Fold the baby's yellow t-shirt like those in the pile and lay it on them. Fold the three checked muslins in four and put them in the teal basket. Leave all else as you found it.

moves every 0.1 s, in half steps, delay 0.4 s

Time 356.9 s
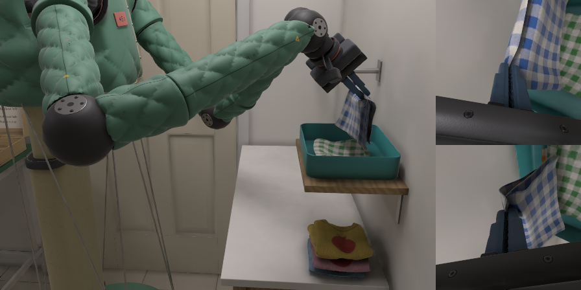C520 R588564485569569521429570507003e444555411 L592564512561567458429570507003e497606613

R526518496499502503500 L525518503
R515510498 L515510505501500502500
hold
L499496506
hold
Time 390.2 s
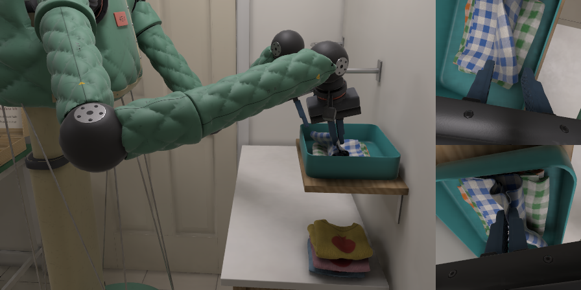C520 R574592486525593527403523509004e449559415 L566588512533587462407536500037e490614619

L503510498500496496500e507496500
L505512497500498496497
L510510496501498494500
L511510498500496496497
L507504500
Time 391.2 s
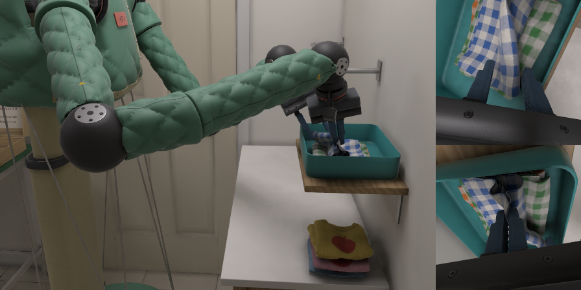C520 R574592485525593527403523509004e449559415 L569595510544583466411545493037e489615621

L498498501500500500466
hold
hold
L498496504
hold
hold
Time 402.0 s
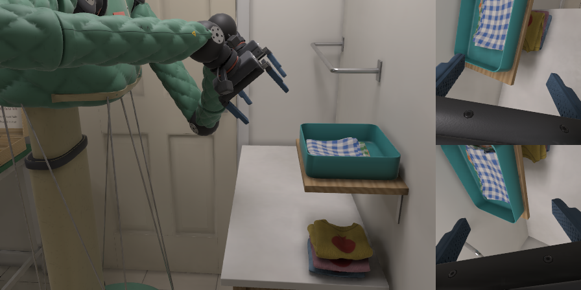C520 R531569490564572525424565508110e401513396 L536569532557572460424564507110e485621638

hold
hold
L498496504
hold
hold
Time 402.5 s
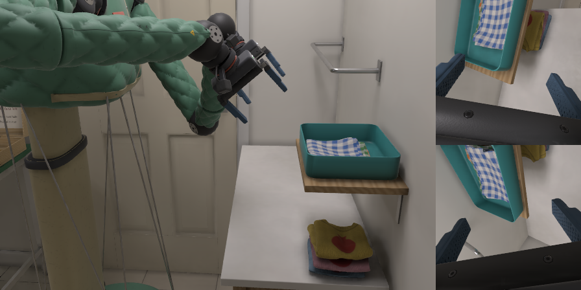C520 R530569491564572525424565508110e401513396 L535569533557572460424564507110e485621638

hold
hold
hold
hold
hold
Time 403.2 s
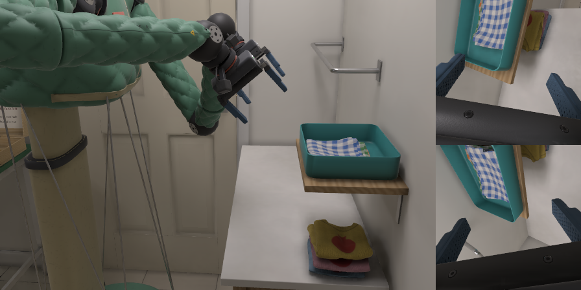C520 R530569490564572525424565508110e401513396 L535569533557572460424564507110e485621638

done
